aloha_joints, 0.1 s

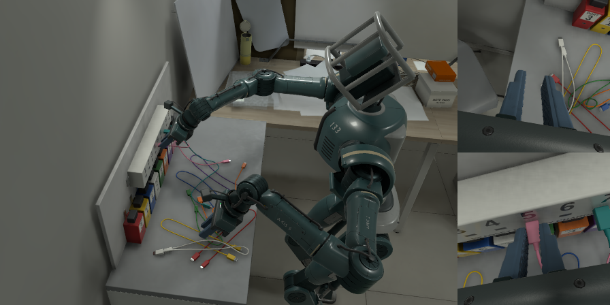R joints 91 4 -86 59 54 -72 59, 681 -2 202, 65 -1 -76, 0 -100 1, 15. L joints 100 87 -81 116 81 -76 30, 460 408 263, 57 0 -82, 0 -100 0, 20. Torso joints 382. Base. Camera 313 1136 1175, 9 -75 -65, -99 -13 2
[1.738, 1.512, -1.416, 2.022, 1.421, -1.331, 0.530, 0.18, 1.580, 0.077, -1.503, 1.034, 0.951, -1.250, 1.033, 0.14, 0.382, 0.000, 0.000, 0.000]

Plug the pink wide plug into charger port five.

[1.736, 1.513, -1.417, 2.023, 1.420, -1.330, 0.531, 0.18, 1.587, 0.103, -1.529, 1.088, 0.930, -1.231, 1.083, 0.00, 0.383, 0.001, 0.000, 0.000]
